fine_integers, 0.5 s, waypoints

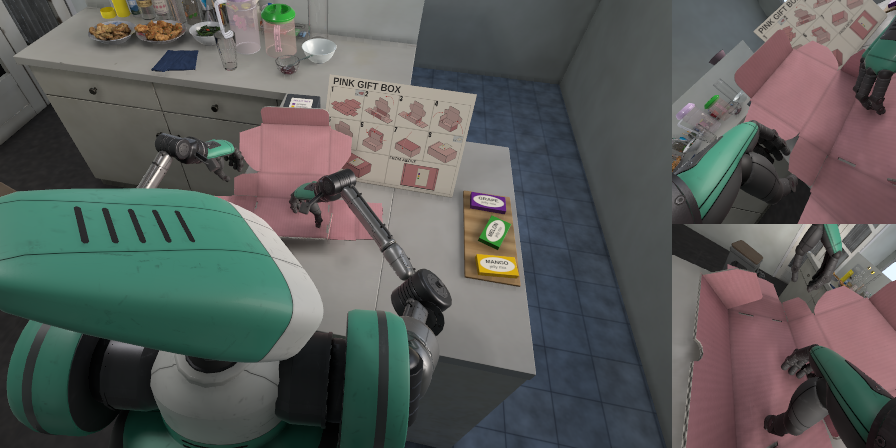R 610 -35 817, 1 0 -100, 61 79 1, 70, tips 14 3 124, 21 88 125, 4 88 125, -12 90 122, -28 91 108. L 689 185 892, 14 -10 -99, -85 50 -17, 29, tips 15 -25 124, 21 -69 125, 4 -69 125, -13 -70 122, -27 -72 110. Base. Camera -133 -155 1672, 64 3 -76, 7 -100 2
61015,-3532,81687,10141,29597,53,7016,1446,312,12435,2117,8818,12534,413,8839,12485,-1218,8996,12206,-2800,9135,10846,68918,18486,89162,-15198,26547,-2337,2930,1496,-2483,12382,2094,-6904,12533,394,-6922,12531,-1284,-6986,12174,-2734,-7200,10963,0,0,0

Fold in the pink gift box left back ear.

61010,-3646,80715,10142,29598,181,6834,1467,511,12472,2115,8819,12536,413,8915,12504,-1215,9014,12205,-2793,9142,10843,71675,19665,83595,-15291,26333,-2360,2963,1532,-2514,12426,2097,-6829,12546,396,-6926,12528,-1282,-6990,12171,-2730,-7216,10964,49,-57,-2
